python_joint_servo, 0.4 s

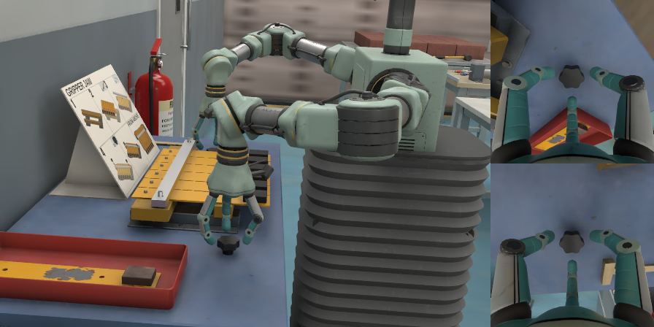R joints 105 46 -113 106 -110 90 -112, 484 -247 46, 0 0 -100, 80 -59 0, 62, tips 0 -39 147, 34 19 147, -34 20 146. L joints 105 74 -110 121 121 -99 56, 384 385 44, 1 0 -100, -94 34 -1, 62, tips 0 39 147, 34 -20 146, -34 -20 147. Torso joints 288. Base. Camera 315 1422 516, 4 -95 -30, -100 -6 5
right.servo_j([1.825, 0.799, -1.970, 1.852, -1.924, 1.566, -1.963])
right.gripper.move(0.062)
right.move_thumb(0.000, -0.039, 0.147)
right.move_index(0.034, 0.019, 0.147)
right.move_middle(-0.034, 0.020, 0.146)
left.servo_j([1.836, 1.297, -1.924, 2.106, 2.108, -1.735, 0.983])
left.gripper.move(0.062)
left.move_thumb(0.000, 0.039, 0.147)
left.move_index(0.034, -0.020, 0.146)
left.move_middle(-0.034, -0.020, 0.147)
torso.move(0.288)
base.move(0.000, 0.000, 0.000)

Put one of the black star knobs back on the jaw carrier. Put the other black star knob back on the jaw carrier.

right.servo_j([1.785, 0.796, -1.975, 1.850, -1.946, 1.532, -1.939])
right.move_middle(-0.034, 0.020, 0.147)
left.servo_j([1.784, 1.295, -1.929, 2.103, 2.045, -1.680, 0.963])
left.move_index(0.034, -0.020, 0.147)
